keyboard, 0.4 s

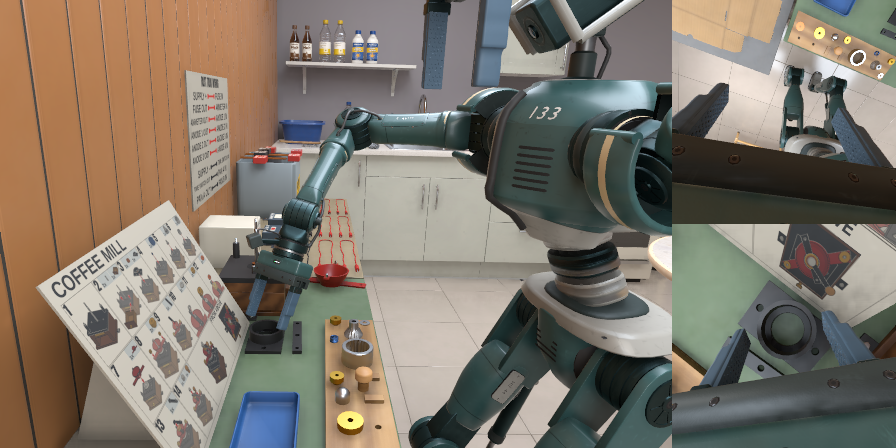R -123 415 815, -28 89 -35, -78 0 63, 77. L 111 -24 451, 0 100 0, -16 0 99, 110. Base. Camera 1224, 1 26 96, 100 -3 0

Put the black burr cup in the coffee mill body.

R> f9
